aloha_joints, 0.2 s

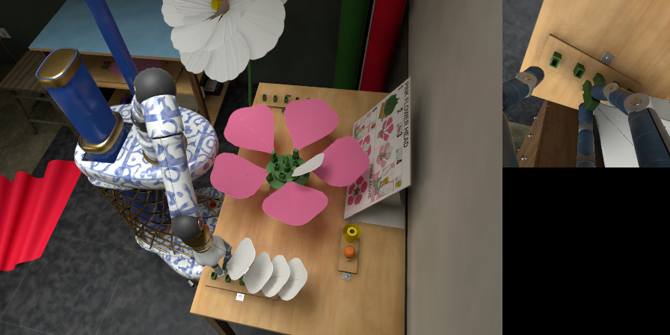R joints 37 34 -22 108 32 39 -80, 360 -367 882, 17 -1 -99, 99 0 17, 44, tips 0 -60 146, 14 7 148, -14 7 148. Torso joints 524. Base. Camera 635 -702 1933, -21 53 -82, 97 21 -11
[0.648, 0.586, -0.390, 1.878, 0.564, 0.684, -1.405, 0.31, 0.000, -0.060, 0.146, 0.014, 0.007, 0.148, -0.014, 0.007, 0.148, 0.524, 0.000, 0.000, 0.000]

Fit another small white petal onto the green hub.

[0.558, 0.489, -0.422, 1.916, 0.498, 0.731, -1.318, 0.21, 0.000, -0.060, 0.146, 0.002, 0.006, 0.143, -0.002, 0.006, 0.143, 0.524, 0.000, 0.000, 0.000]
